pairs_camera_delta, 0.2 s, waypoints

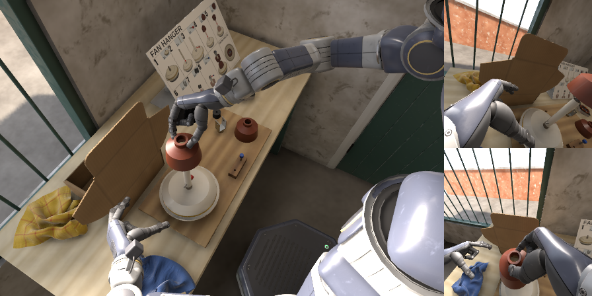R -93 -23 676, -33 86 38, -86 -44 26, 18, tips 15 23 124, 15 66 125, 7 45 63, -10 43 56, -22 42 51. L -188 161 716, 38 -32 87, 88 42 -23, 96, tips 15 12 123, 23 -106 124, 6 -106 125, -10 -40 66, -22 -39 60. Base. Camera 910, 3 -54 -84

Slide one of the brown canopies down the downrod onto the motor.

R: position x=+0 y=+1 z=+1 grip=-15 thumb thumb_x=+0 thumb_y=+7 thumb_z=-1 index index_x=+1 index_y=-7 index_z=-1 middle middle_x=+0 middle_y=+0 middle_z=+0 ring ring_x=+0 ring_y=+0 ring_z=+0 little little_x=+1 little_y=-1 little_z=+0 | L: position x=+0 y=+0 z=+0 thumb thumb_x=+0 thumb_y=+0 thumb_z=+0 index index_x=-1 index_y=+0 index_z=+0 middle middle_x=+0 middle_y=+0 middle_z=+0 ring ring_x=+0 ring_y=+0 ring_z=+1 little little_x=+0 little_y=+0 little_z=+0 | base forward=+0 left=+0 turn_left=+0.0
